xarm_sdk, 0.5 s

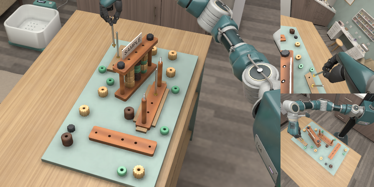R 429 -658 263, 0 -1 -100, 100 3 0, 0, tips 15 38 124, 24 52 125, 6 52 125, -10 42 61, -21 40 55. Base. Camera 553 494 1064, -14 -68 -72, -98 20 0
arm.set_servo_cartesian([428.9, -657.5, 262.8, -179.8, 0.4, 91.9])
arm.set_gripper_position(0)
arm.move_thumb(14.9, 38.5, 124.2)
arm.move_index(24.3, 51.5, 125.5)
arm.move_middle(6.5, 51.5, 125.4)
arm.move_ring(-9.9, 41.6, 61.0)
arm.move_little(-21.4, 39.8, 54.8)
base.move(0.0, 0.0, 0.0)

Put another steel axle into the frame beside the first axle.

arm.set_servo_cartesian([403.2, -598.2, 358.1, -179.7, 0.3, 91.9])
arm.move_thumb(15.0, 43.8, 122.7)
arm.move_index(23.1, 48.6, 124.2)
arm.move_middle(6.2, 48.4, 123.9)
arm.move_ring(-10.0, 41.8, 60.9)
arm.move_little(-21.1, 39.8, 54.7)
base.move(-0.1, -0.2, 0.0)
